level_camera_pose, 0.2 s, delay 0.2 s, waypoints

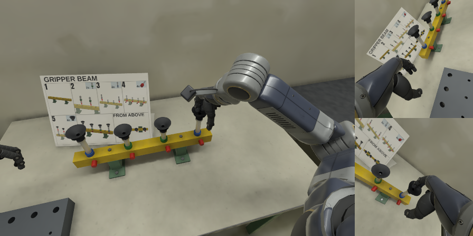R 85 376 381, 0 100 0, -23 0 97, 67, tips 15 6 124, 24 87 125, 6 88 125, -10 40 66, -21 39 60. L -458 425 212, 0 100 0, -45 0 -89, 52, tips 15 -13 124, 24 -81 125, 6 -80 125, -10 -40 66, -21 -39 60. Base. Head -13 45. Camera 617, 0 71 71, 100 0 0
R521594345500600500477500597067t500500500i500500500m500500500r500500500l500500500 L385606303500600500455500411052t500500500i500500500m500500500r500500500l500500500 B500500500 E500500

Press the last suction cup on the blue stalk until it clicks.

R521598345501600501477500597067l500500499 L385606303500600500454500411053i500499500l500499499 E505500
